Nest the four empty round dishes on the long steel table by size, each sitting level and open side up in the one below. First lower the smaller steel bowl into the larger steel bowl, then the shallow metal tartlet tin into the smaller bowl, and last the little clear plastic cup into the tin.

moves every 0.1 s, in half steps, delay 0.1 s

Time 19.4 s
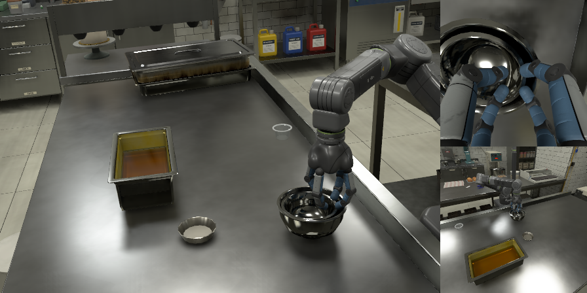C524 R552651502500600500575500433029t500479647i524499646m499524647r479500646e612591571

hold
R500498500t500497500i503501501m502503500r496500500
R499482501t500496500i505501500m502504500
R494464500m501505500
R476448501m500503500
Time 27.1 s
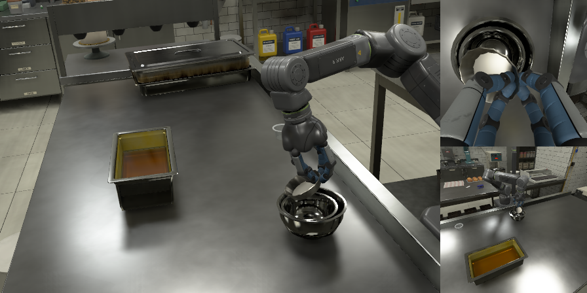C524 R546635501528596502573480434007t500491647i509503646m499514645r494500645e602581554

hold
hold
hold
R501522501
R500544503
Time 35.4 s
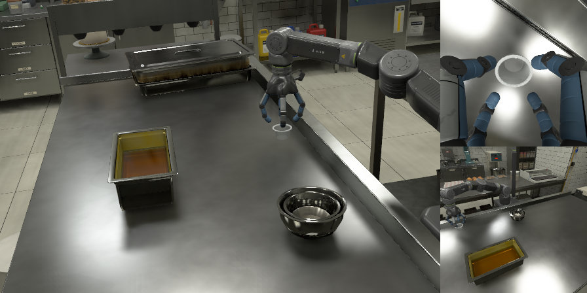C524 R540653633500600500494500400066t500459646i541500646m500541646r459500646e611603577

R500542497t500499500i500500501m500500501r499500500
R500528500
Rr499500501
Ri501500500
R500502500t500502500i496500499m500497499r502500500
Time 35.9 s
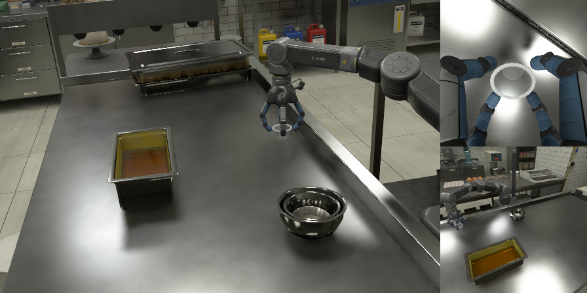C524 R540659633500600500494500400066t500459646i541500647m500541647r459500646e613605578

Rt500505500i494500499m500494499r505500500
Rm500494500r505500500
Rt500504500i495500500r505500500
Rt500504500i496500500m500496500r505500500
Rt500504500i496500500m500495500r505500500
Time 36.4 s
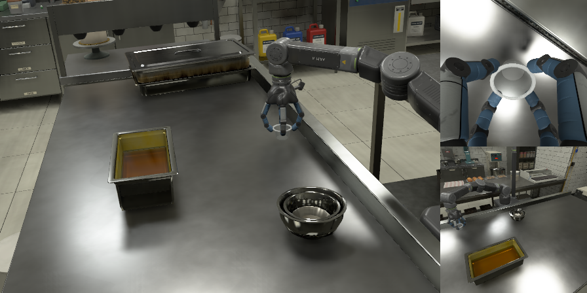C524 R540660633500600500494500400055t500464646i535500646m500535647r464500647e613605578

Rt500504500i496500500m500495500r505500500
Rt500504500i496500500m500495500r505500500
Rt500501500i499500500m500498500r502500500
Rt500503499i494500498m500494498r506500498
R500498500t500504498m500493497r507500497
R500482500
R500460500m500494498r506500498
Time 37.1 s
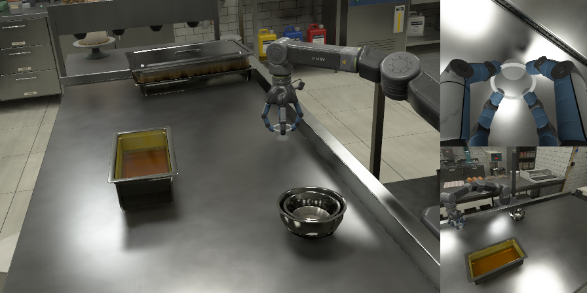C524 R540659633500600500494500400047t500468646i532500646m500531646r469500646e613605578

R500434497
R500416494
R500412489
R499420487
R500446489
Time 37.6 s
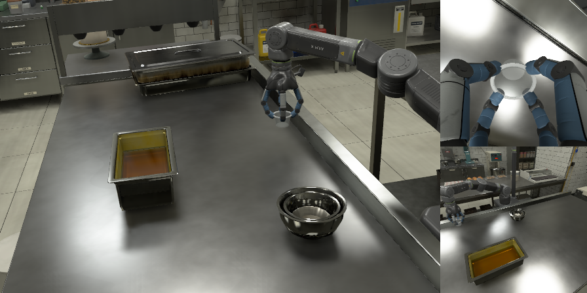C524 R540646632500600500494500400047t500468646i531500646m500531646r469500646e610602575

R499470493
hold
hold
hold
hold
R500492480500496500500
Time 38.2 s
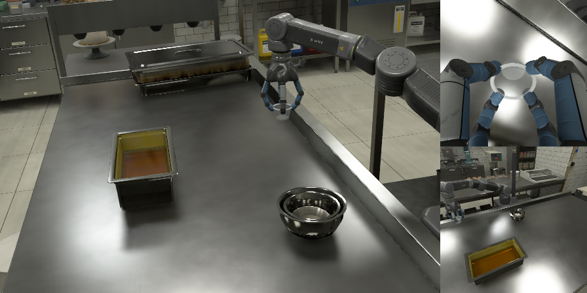C524 R540641630500600500494500400047t500468646i531500646m500531646r469500646e607600573

R500482455500492500500
R500472418500484500500
R502470391500478500500
R502474368500474500500e582436492
R502480357500472500500e575442488
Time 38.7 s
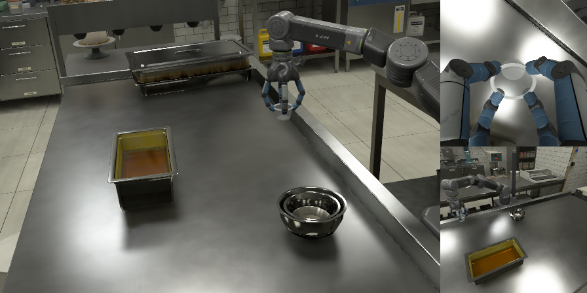C524 R540637621500600500501500400047t500468646i531500646m500531646r469500646e616593574

R501488350500470500500
R501494347499468499500
R502500346497468500500
R502500349497468500500
R502500349497470500500e527468479
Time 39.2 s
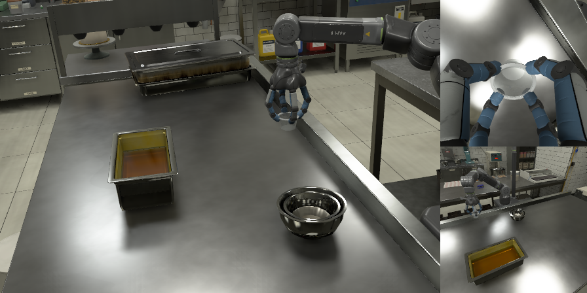C524 R540635592500600501521501402047t500468646i531500646m500531646r469500646e628583570

R502500349500470500500e517472477
R501500347500470500500e510476479
R501500347500468500500
R501500347499468499500
R501500350499468499500
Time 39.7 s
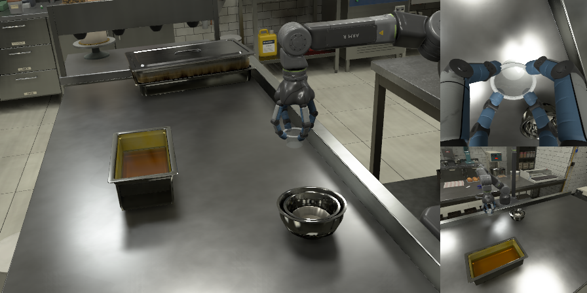C524 R541635562500600501541501409047t500468646i531500646m500531646r469500646e632576566

R501500350499470499500
R501500350500470500500
R502502349499470501500e466488477
R502506349499468501500
R502510352497470500500t500503499i494500498r505499499
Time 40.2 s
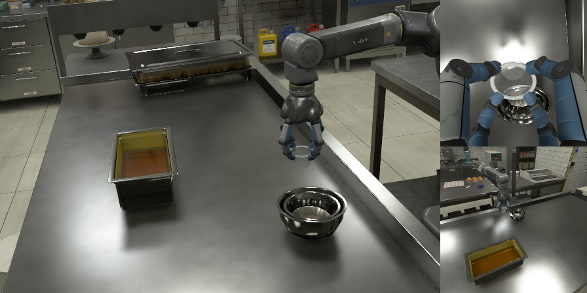C524 R541635533500600501559501420047t500468646i531500646m500531646r469500646e628572560

R500516356499470499500
R499518374499474499500
R500516398500480500500
R502512436500488500500
hold
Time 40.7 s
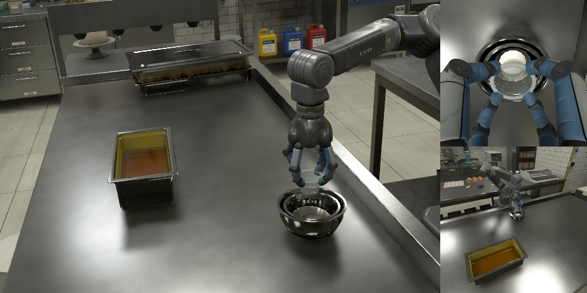C524 R542637506500600500574500432047t500468646i531500646m500530646r468499647e619571554

hold
hold
hold
hold
R499518501499498501500
R496538501
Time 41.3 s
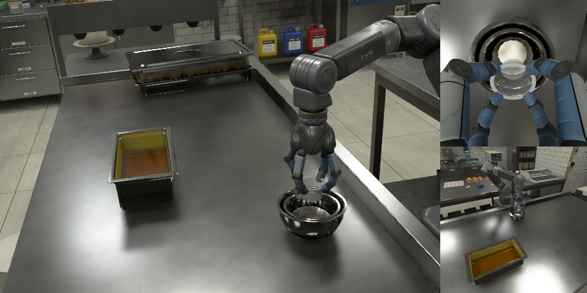C524 R542638502500600500575500434047t500468646i531500646m500530646r468499647e617571553

R496560504
R494570503
R497566503
R499554501
R499540501
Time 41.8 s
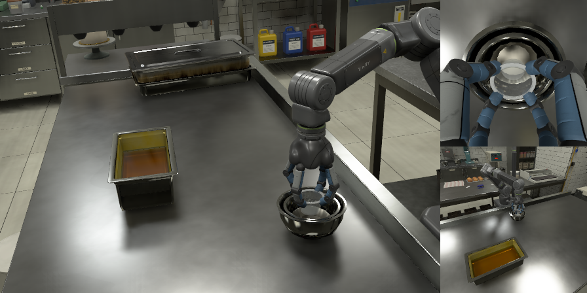C524 R541648502500600500576500435047t500468646i531500646m500530646r468499647e615573554

R500532500i496500499m500496499r504500499
R500520500t500501500i499500500m500499500r501500500
Rt500499500i501500500m500501500r499500500
R500500500t500498500i501500500m500501500r499500500
R500494500t500498500i502500500m500502500r498500500
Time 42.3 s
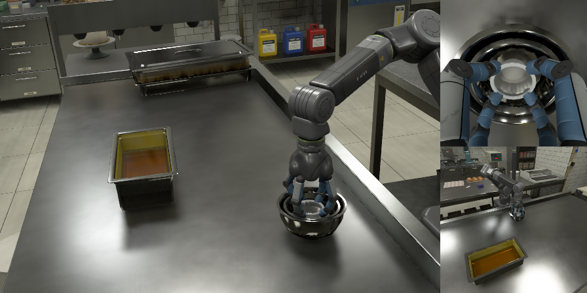C524 R541655502500600500576500435049t500467646i532500646m500531647r468499647e614574555

Rt500497500i503500500m500503500r497500500
Rt500498500r497500500
Ri503500500m500504500r497500500
hold
Rt500499500i502500500
hold
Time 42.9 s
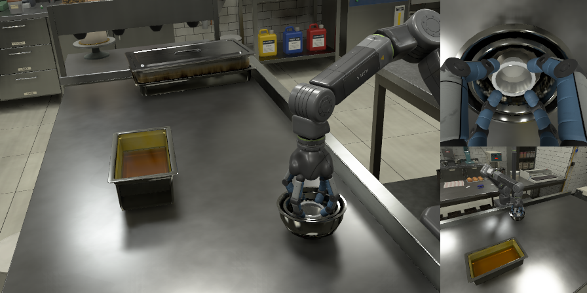C524 R541654502500600500576500435057t500464646i536500646m500536647r464499647e614573555

R500498500t500497500i503500500m500503500r497500500
R500484500t500496500i504500500m500504500r496500500
R500466500e506498503
R500446500
R500434500t500498500i503500500m500503500r497501500
R500420500t500493500i508500500m500508500r492501500
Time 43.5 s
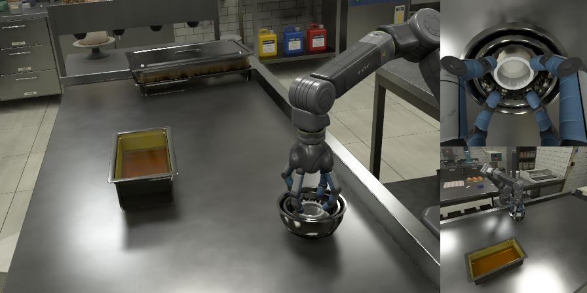C524 R541649502500600500576500435066t500459646i540500647m500540647r460500647e615573555

R500408500t500487500i513500500m500513500r487500500
R499400501t500483500i517500500m500517500r483500500
R500398500t500487500i514500500m500514500r486500500
R500406500t500492500
R501418499
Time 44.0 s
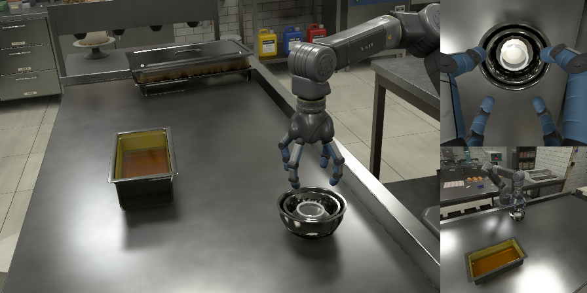C524 R541630502499600500576500435101t500441646i558500647m500558647r442500647e618570553

R501444501
hold
hold
hold
hold
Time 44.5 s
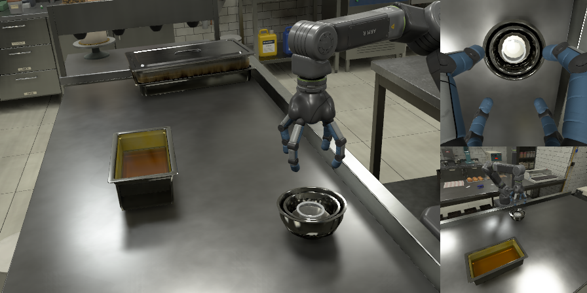C524 R541621503500600500576500435105t500440646i560500647m500560647r440500647e619568551

hold
hold
hold
hold
hold
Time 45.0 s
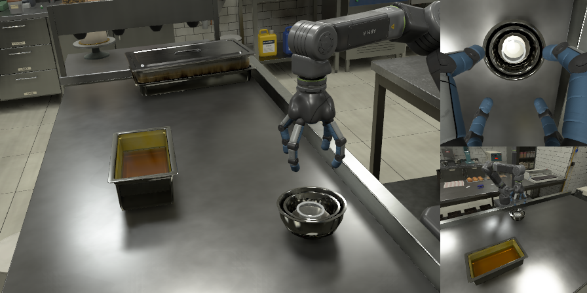C524 R541621503500600500576500435105t500440646i560500647m500560647r440500647e619568551

hold
hold
hold
hold
hold
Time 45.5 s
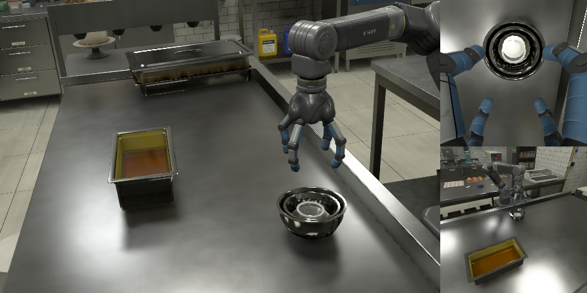C524 R541621503500600500576500435105t500440646i560500647m500560647r440500647e619568551

done
